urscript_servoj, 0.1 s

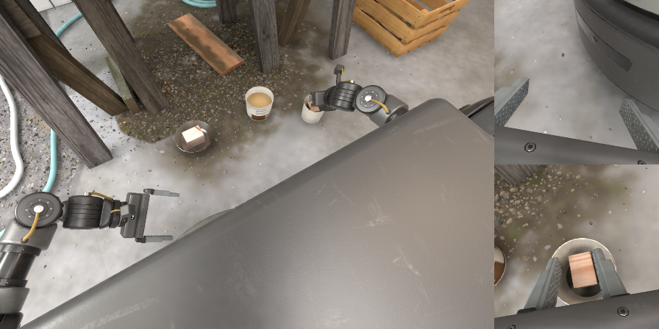R joints -5 46 -4 90 -22 -40 -114, 504 -567 111, 62 -23 -75, -35 -94 0, 39. L joints 26 27 -43 90 -80 -2 168, 352 76 128, -30 -74 -61, -76 57 -32, 110. Torso joints 129. Camera 104 -31 803, 38 -22 -90, -50 -87 0
servoj([-0.0848, 0.8116, -0.0760, 1.5748, -0.3846, -0.7031, -1.9851]) # right
rq_move(165) # right
servoj([0.4550, 0.4749, -0.7465, 1.5783, -1.3902, -0.0324, 2.9292]) # left
rq_move(0) # left
set_torso([0.129])

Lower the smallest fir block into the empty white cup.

servoj([-0.2238, 0.8405, -0.0008, 1.7527, -0.2985, -0.7394, -1.9849]) # right
servoj([0.4553, 0.4749, -0.7464, 1.5790, -1.3905, -0.0327, 2.9301]) # left
